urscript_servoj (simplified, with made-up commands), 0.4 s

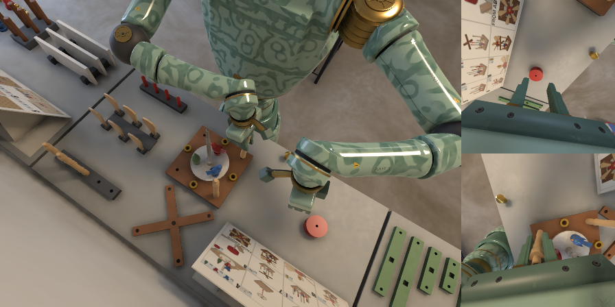R joints 81 -2 -98 100 95 -87 40, 319 130 147, 1 22 -97, 100 -1 0, 18. L joints 83 62 -80 118 123 -127 21, 412 332 229, -2 22 -98, -98 -20 -2, 38. Torso joints 347. Base. Camera 642 237 832, -36 -18 -92, -54 84 5
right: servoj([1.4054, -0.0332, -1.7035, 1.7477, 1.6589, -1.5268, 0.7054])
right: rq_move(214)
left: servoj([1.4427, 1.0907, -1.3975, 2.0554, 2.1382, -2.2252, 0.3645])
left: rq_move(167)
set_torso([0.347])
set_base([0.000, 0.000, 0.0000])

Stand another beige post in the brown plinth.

right: servoj([1.3765, -0.0246, -1.7207, 1.7412, 1.6210, -1.5082, 0.6917])
right: rq_move(255)
left: servoj([1.4432, 1.0901, -1.3979, 2.0555, 2.1387, -2.2257, 0.3654])
set_base([0.000, 0.000, -0.0001])
